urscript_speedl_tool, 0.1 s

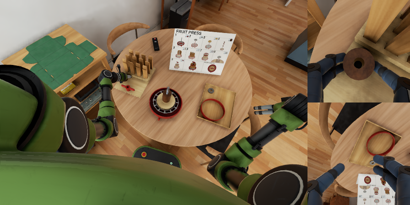R 553 619 251, -3 95 32, -100 0 -9, 55, tips 0 -36 145, 12 36 147, -12 35 147. L -233 853 620, -3 81 59, 100 -1 6, 46, tips 0 32 145, 12 -31 146, -12 -32 146. Base. Camera 1619, 0 91 43, 100 0 0

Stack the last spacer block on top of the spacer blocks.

speedl(in_tool([0.000, 0.000, 0.000, 0.00, 0.00, 0.00]), a=5) # right
rq_move(144) # right
set_thumb([0.000, 0.000, 0.000]) # right
set_index([0.000, 0.000, 0.000]) # right
set_middle([0.000, 0.000, 0.000]) # right
speedl(in_tool([0.000, 0.000, 0.000, 0.00, 0.00, 0.00]), a=5) # left
rq_move(195) # left
set_thumb([0.000, 0.000, 0.000]) # left
set_index([0.000, 0.000, 0.000]) # left
set_middle([0.000, 0.000, 0.000]) # left
set_base([0.000, 0.000, 0.00])
